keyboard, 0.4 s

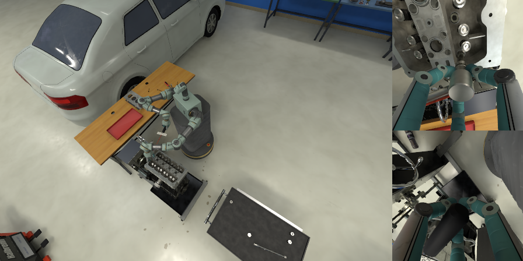R -487 1610 967, -21 97 -13, 95 17 -27, 4, tips 0 -10 147, 9 5 146, -8 5 146. L -593 1539 579, -9 99 -9, -26 -11 -96, 15, tips 0 23 145, 11 -5 146, -10 -4 145. Base. Camera 2515, -7 87 49, 100 9 0

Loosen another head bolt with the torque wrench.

R> a15 r1 w4 q2 x2 L> a1 w1 q2 z12
